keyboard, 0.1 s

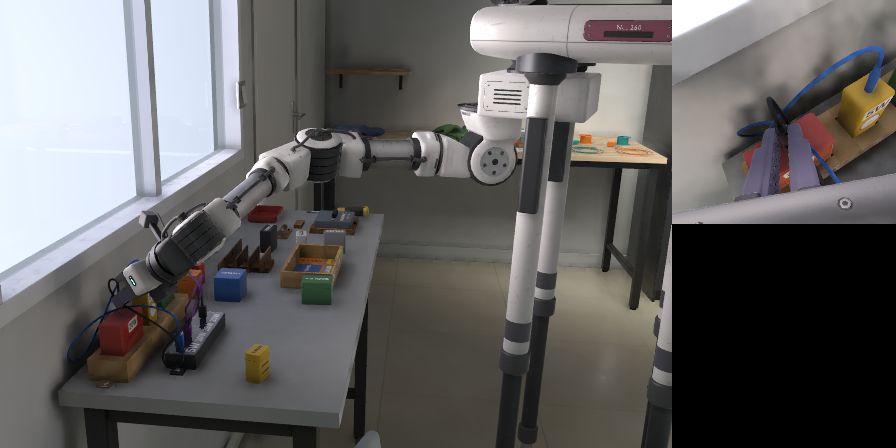R -363 452 1098, -69 62 37, 48 0 88, 10. Base. Camera 1400, 0 27 96, 100 -1 0

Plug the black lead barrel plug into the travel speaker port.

> r1 x10
